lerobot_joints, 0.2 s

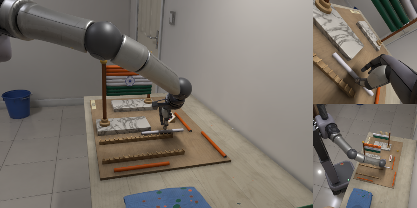R joints 69 78 76 62 148 52 85, 430 -454 846, 0 0 -100, 65 76 0, 11, tips 13 23 105, 13 56 105, 6 36 62, -9 34 55. Torso joints 838. Base. Camera -284 -854 1257, 79 49 -37, 54 -84 6
{"j1.pos": 69.3, "j2.pos": 77.8, "j3.pos": 75.8, "j4.pos": 62.3, "j5.pos": 148.3, "j6.pos": 52.0, "j7.pos": 84.5, "grip.pos": 13, "thumb_x.pos": 12.9, "thumb_y.pos": 22.7, "thumb_z.pos": 104.6, "index_x.pos": 12.6, "index_y.pos": 55.6, "index_z.pos": 105.3, "middle_x.pos": 5.7, "middle_y.pos": 36.4, "middle_z.pos": 62.1, "ring_x.pos": -8.5, "ring_y.pos": 33.7, "ring_z.pos": 55.4, "t1.pos": 837.7, "forward.pos": 0.0, "left.pos": 0.0, "turn_left.pos": 0.0}

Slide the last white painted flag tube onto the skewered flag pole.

{"j1.pos": 66.1, "j2.pos": 74.5, "j3.pos": 75.5, "j4.pos": 58.0, "j5.pos": 151.8, "j6.pos": 51.8, "j7.pos": 81.0, "grip.pos": 13, "thumb_x.pos": 13.0, "thumb_y.pos": 22.9, "thumb_z.pos": 104.6, "index_x.pos": 12.4, "index_y.pos": 55.2, "index_z.pos": 105.4, "middle_x.pos": 5.7, "middle_y.pos": 36.3, "middle_z.pos": 61.5, "ring_x.pos": -8.5, "ring_y.pos": 33.7, "ring_z.pos": 54.9, "t1.pos": 837.7, "forward.pos": -0.1, "left.pos": 0.1, "turn_left.pos": 0.0}
